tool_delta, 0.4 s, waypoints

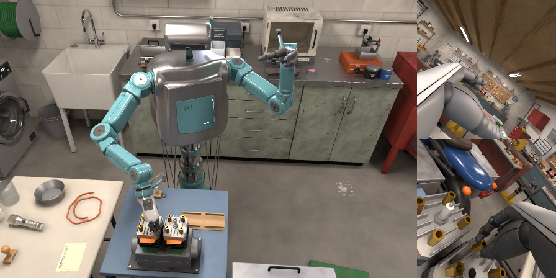R -206 1032 753, 0 100 0, 28 0 -96, 0, tips 5 39 124, 25 53 124, 7 44 68. L 222 463 1017, -80 -5 -60, -59 27 76, 96, tips 15 12 123, 21 -106 124, 4 -106 125. Base. Camera 2015, 0 62 78, 100 0 0

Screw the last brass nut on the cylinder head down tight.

R500500500499500500500t514510497i495490496m500500500 L500500500500500500500 B500500500
